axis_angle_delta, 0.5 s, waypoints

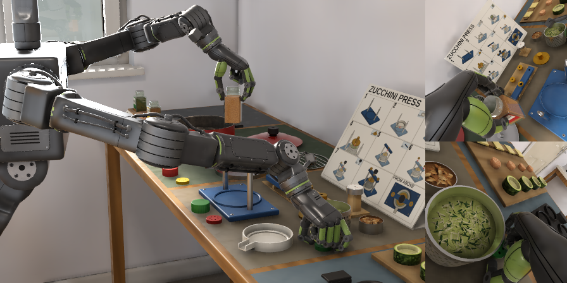R 656 -341 -4, 0 1 -100, 70 -72 0, 29, tips 16 16 107, 16 78 107, 6 43 74, -10 40 66, -22 39 60. L 532 75 261, 0 0 -100, -96 29 -1, 38, tips 15 -20 124, 24 -73 125, 6 -73 125, -11 -43 56, -22 -42 51. Base. Camera 220 -1626 611, 14 95 -27, 99 -15 -1

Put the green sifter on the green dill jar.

right position: -0.1 0.0 -0.2; gripper: 1.7; thumb: 0.2 1.2 0.0; index: 0.1 -1.2 0.1; middle: 0.0 0.0 0.0; ring: 0.0 0.0 0.1; little: 0.0 0.0 0.0
left position: 0.1 0.0 0.0; gripper: 2.4; thumb: 0.1 -1.9 -0.4; index: -0.1 0.9 -0.2; middle: 0.1 0.9 -0.3; ring: 0.0 0.0 0.1; little: 0.0 0.0 0.0
base: 0.0 0.0 0.0
